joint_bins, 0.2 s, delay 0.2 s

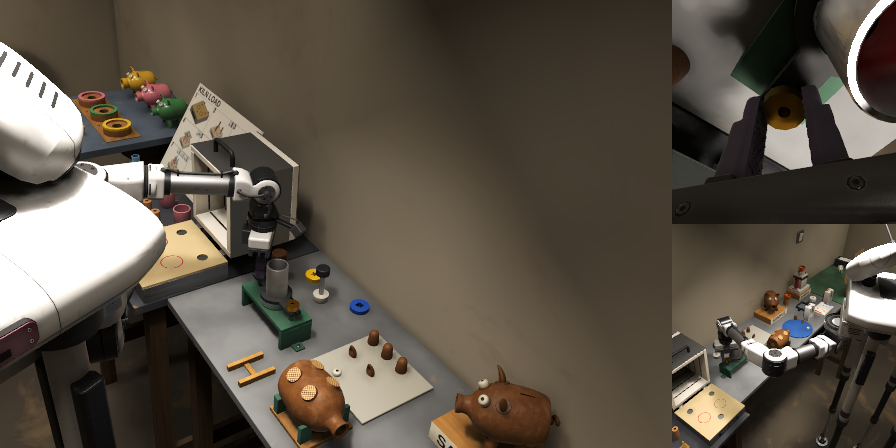R joints -56 97 95 99 -96 -84 18, 759 63 105, 0 0 -100, -87 -49 0, 27. Torso joints 638. Base. Camera -212 -686 1012, 73 42 -53, 54 -83 8

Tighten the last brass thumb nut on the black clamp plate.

128 128 127 128 128 127 208 0 126 128 128 128
